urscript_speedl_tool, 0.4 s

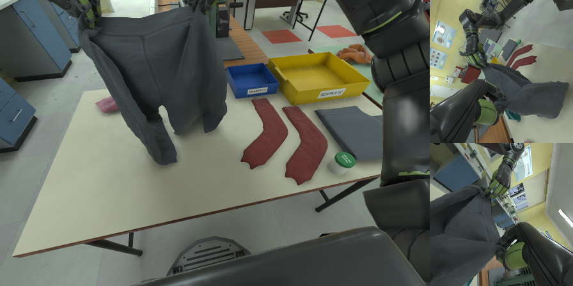R -29 108 464, -17 86 49, -91 -33 26, 3, tips 16 42 122, 21 59 125, 4 60 124, -13 55 122, -27 57 109. L -273 118 418, 0 95 32, -99 4 -9, 0, tips 12 -49 120, 25 -57 125, 4 -60 126, -13 -52 122, -27 -54 109. Base. Head -12 52. Camera 516, 0 79 61, 100 0 0

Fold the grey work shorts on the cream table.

speedl(in_tool([-0.064, 0.013, -0.148, -0.17, -0.24, 0.14]), a=5) # right
rq_move(255) # right
set_thumb([0.000, 0.000, 0.000]) # right
set_index([0.000, 0.000, 0.000]) # right
set_middle([0.000, 0.000, 0.000]) # right
set_ring([0.000, 0.000, 0.000]) # right
set_little([0.000, 0.000, 0.000]) # right
speedl(in_tool([-0.035, -0.044, -0.152, -0.05, -0.24, 0.35]), a=5) # left
rq_move(255) # left
set_thumb([0.000, 0.000, 0.000]) # left
set_index([0.000, 0.000, 0.000]) # left
set_middle([0.000, 0.000, 0.000]) # left
set_ring([0.000, 0.000, 0.000]) # left
set_little([0.000, 0.000, 0.000]) # left
set_base([0.000, 0.000, 0.000])
set_head([0.00, 0.00])
